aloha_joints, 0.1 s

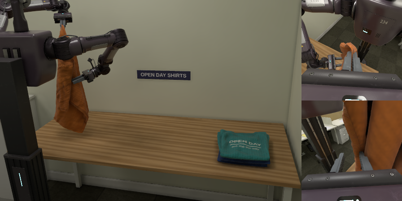R joints 100 51 -130 102 -28 72 -150, 340 -99 427, -62 74 -26, 77 64 0, 39. L joints 134 12 -121 71 -24 108 -128, 416 -23 749, -74 -32 -59, -39 92 0, 3. Torso joints 944. Base. Camera -1321 -1099 938, 90 27 -33, 27 -96 -5
[2.340, 0.218, -2.112, 1.231, -0.414, 1.889, -2.228, 0.02, 1.737, 0.892, -2.266, 1.789, -0.486, 1.249, -2.610, 0.35, 0.944, 0.000, 0.000, 0.000]

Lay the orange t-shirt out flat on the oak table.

[2.339, 0.217, -2.112, 1.230, -0.413, 1.891, -2.228, 0.02, 1.741, 0.887, -2.267, 1.775, -0.488, 1.262, -2.612, 0.35, 0.944, 0.000, 0.000, 0.000]
